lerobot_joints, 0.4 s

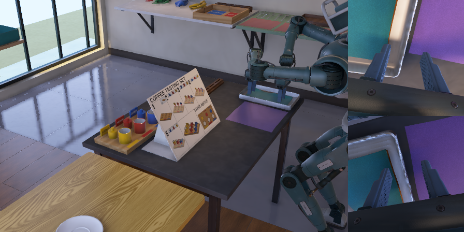R joints 105 8 -110 115 -84 65 -77, 307 34 67, 0 4 -100, 0 100 4, 46. L joints 87 15 -93 84 86 -89 69, 479 27 68, 0 6 -100, 1 100 6, 46. Torso joints 289. Base. Camera -245 2008 1007, 47 -75 -47, -85 -53 0
{"right_j1.pos": 104.9, "right_j2.pos": 7.5, "right_j3.pos": -110.1, "right_j4.pos": 114.5, "right_j5.pos": -83.7, "right_j6.pos": 65.3, "right_j7.pos": -76.5, "right_grip.pos": 42, "left_j1.pos": 87.1, "left_j2.pos": 14.5, "left_j3.pos": -92.9, "left_j4.pos": 83.8, "left_j5.pos": 86.2, "left_j6.pos": -89.4, "left_j7.pos": 69.1, "left_grip.pos": 42, "t1.pos": 288.6, "forward.pos": 0.0, "left.pos": 0.0, "turn_left.pos": 0.0}

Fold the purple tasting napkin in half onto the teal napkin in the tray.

{"right_j1.pos": 102.1, "right_j2.pos": -6.8, "right_j3.pos": -107.8, "right_j4.pos": 101.1, "right_j5.pos": -82.0, "right_j6.pos": 68.1, "right_j7.pos": -75.5, "right_grip.pos": 42, "left_j1.pos": 85.6, "left_j2.pos": 28.2, "left_j3.pos": -92.1, "left_j4.pos": 93.5, "left_j5.pos": 85.4, "left_j6.pos": -88.3, "left_j7.pos": 65.2, "left_grip.pos": 42, "t1.pos": 290.8, "forward.pos": 0.0, "left.pos": 0.1, "turn_left.pos": 0.0}
